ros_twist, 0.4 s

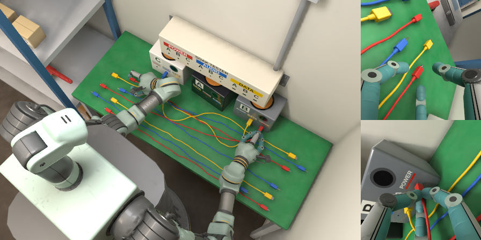R 594 -227 51, 95 11 -28, -28 -3 -96, 2, tips 0 -5 144, 8 5 146, -10 6 147. L 469 327 45, -8 82 -57, -6 57 82, 44, tips 0 30 146, 26 -15 146, -26 -15 146. Base. Camera 60 -323 1372, 27 26 -93, 63 -77 -3

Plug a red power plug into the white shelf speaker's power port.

right_twist: {linear: {x: 0.012, y: 0.000, z: -0.002}, angular: {x: 0.00, y: 0.00, z: 0.00}}
right_gripper: {position: 0.012}
right_thumb: {thumb_x: 0.000, thumb_y: 0.011, thumb_z: -0.009}
right_index: {index_x: -0.011, index_y: -0.008, index_z: -0.014}
right_middle: {middle_x: 0.011, middle_y: -0.008, middle_z: -0.014}
left_twist: {linear: {x: 0.000, y: 0.000, z: 0.000}, angular: {x: 0.00, y: 0.00, z: 0.00}}
left_gripper: {position: 0.044}
left_thumb: {thumb_x: 0.000, thumb_y: 0.000, thumb_z: 0.000}
left_index: {index_x: 0.000, index_y: 0.000, index_z: 0.000}
left_middle: {middle_x: 0.000, middle_y: 0.000, middle_z: 0.000}
cmd_vel: {linear: {x: 0.000, y: 0.000}, angular: {z: 0.000}}
